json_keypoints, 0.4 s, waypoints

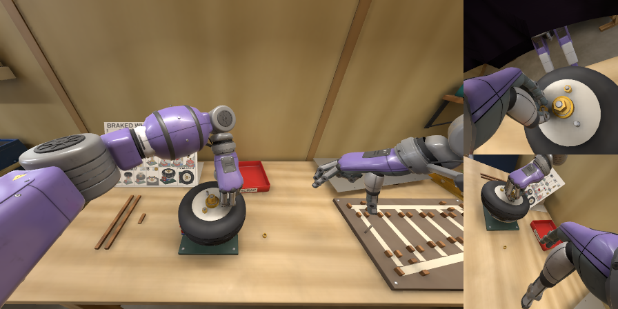R 416 -266 1070, 0 0 -100, 70 71 0, 96, tips 15 -12 123, 23 106 124, 6 106 125, -10 40 66. L 468 22 997, 11 5 -99, 94 33 12, 9, tips 17 -35 124, 24 -62 125, 6 -57 124, -10 -43 55. Base. Head 0 34. Camera 164 0 1360, 83 0 -56, 0 -100 0
{"right": {"points": [415.8, -265.9, 1189.6, 375.3, -307.1, 1069.5, 457.0, -224.8, 1069.7], "thumb": [15.3, -12.2, 122.9], "index": [23.5, 106.0, 124.1], "middle": [6.2, 106.4, 125.5], "ring": [-9.7, 40.5, 66.0]}, "left": {"points": [455.2, 16.1, 1116.2, 481.7, 26.7, 998.7, 454.2, 17.0, 995.3], "thumb": [16.7, -35.3, 123.7], "index": [24.1, -62.0, 125.1], "middle": [5.7, -57.4, 124.2], "ring": [-10.2, -43.1, 55.4]}, "base": [0.0, 0.0, 0.000], "head": [0.001, 0.600]}

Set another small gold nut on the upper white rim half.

{"right": {"points": [415.8, -265.5, 1189.7, 375.3, -306.8, 1069.6, 457.0, -224.5, 1069.7], "thumb": [15.0, -12.0, 122.8], "index": [23.4, 106.3, 124.5], "middle": [6.7, 106.8, 125.3], "ring": [-9.7, 40.5, 65.9]}, "left": {"points": [456.9, -6.9, 1116.3, 472.7, 36.1, 1004.3, 462.8, 9.1, 996.5], "thumb": [17.0, -35.2, 123.5], "index": [24.2, -61.5, 125.1], "middle": [5.7, -58.6, 124.4], "ring": [-10.1, -42.4, 56.0]}, "base": [-0.2, -0.1, 0.000]}
